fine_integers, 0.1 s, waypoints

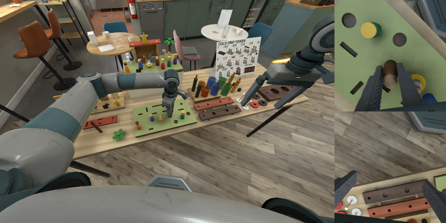R 479 -353 280, 0 0 -100, 0 100 0, 128. L 557 34 60, 0 0 -100, -95 31 0, 27. Base. Camera 129 6 639, 60 7 -80, 11 -99 0
47939,-35289,27990,-3,-31399,-15,12800,55668,3401,5964,18458,-25415,84,2664,0,0,0

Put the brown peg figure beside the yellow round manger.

47938,-35243,28013,5,-31408,4,12800,55646,3600,5964,18460,-25425,-33,0,-30,2,2
